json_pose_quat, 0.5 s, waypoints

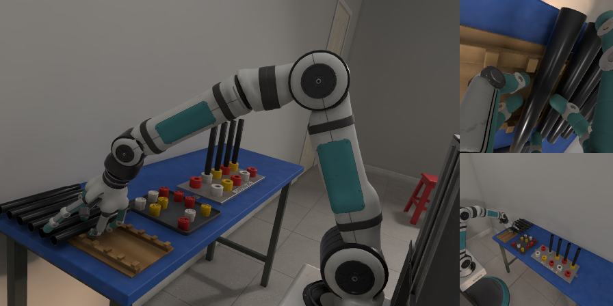R 644 122 34, 42 0 -91, 74 -57 34, 76, tips 0 -27 147, 97 -32 140, 15 22 146, -50 68 147, -25 -9 147. Base. Camera 46 652 475, 42 -87 -26, -87 -47 17
{"arm": {"position": [0.644, 0.122, 0.034], "rotation": [0.099, 0.865, 0.452, 0.192], "gripper": 0.076, "thumb": [0.000, -0.027, 0.147], "index": [0.097, -0.032, 0.140], "middle": [0.015, 0.022, 0.146], "ring": [-0.050, 0.068, 0.147], "little": [-0.025, -0.009, 0.147]}, "base": [0.000, 0.000, 0.000]}

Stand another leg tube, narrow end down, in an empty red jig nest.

{"arm": {"gripper": 0.065, "thumb": [0.000, -0.019, 0.147], "middle": [0.010, 0.015, 0.146], "little": [-0.017, -0.006, 0.147]}}
